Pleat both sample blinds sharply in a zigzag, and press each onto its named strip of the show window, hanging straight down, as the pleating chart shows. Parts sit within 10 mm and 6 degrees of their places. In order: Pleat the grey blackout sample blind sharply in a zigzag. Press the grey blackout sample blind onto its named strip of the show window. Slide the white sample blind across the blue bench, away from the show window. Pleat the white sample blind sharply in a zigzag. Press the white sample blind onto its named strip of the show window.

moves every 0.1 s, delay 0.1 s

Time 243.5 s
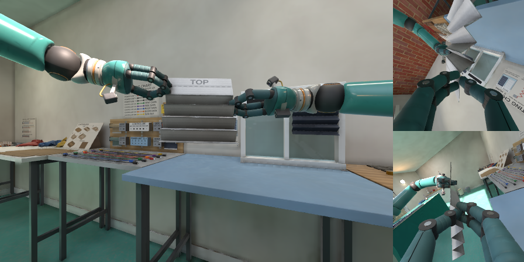C501 R522484350401506510512543590000t500499643i512504645m488503645e618492280 L479474353595522522469562572000t500508644i512495645m488495646e388443279 E500500

R500504503 L500512509450498500500e530487520
R500503502499501499500 L500511507453498500500e528495521
R500503502 L500511505457499500500e522505518
R499503502 L499511503461499500500
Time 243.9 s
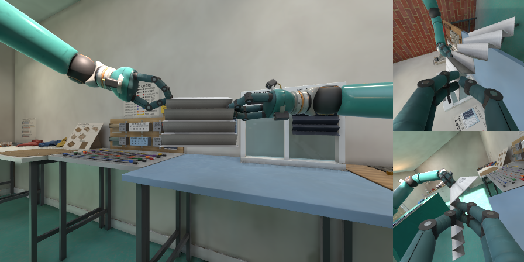C501 R522486351401507511513544589000t500499643i512504645m488503645e617493280 L478479356595531503469594514000t500508644i512495645m488495646e399441288 E500500

R499502502 L499509502467499500500e512513513
R500501502500500499500t500525482i500475485m500477486 L500507501474499500500e509512511
L502506500482499500500e508508509
L505503500489500500500e507505506
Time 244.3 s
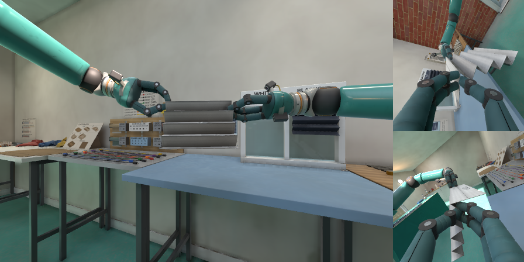C501 R522487352401508511513544589000t500499643i512504645m488503645e617493281 L478483357595529491469591471000t500508644i512495645m488495646e404446293 E500500

R500500500 L510502500494500500500
L513501499
Ri500474483m500479487 L514499499
L513499498
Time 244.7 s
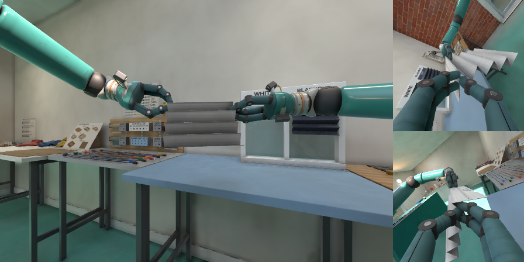C501 R523487353401509511514544589000t500500643i512505645m488502644e618492280 L480483357595528490470588464000t500508644i512495645m488496645e405447294 E500500

L512499498504501500500
Rt500527480i500476487m500479488 L510499498508501500500
L509498498510501500500
L509498497510501500500
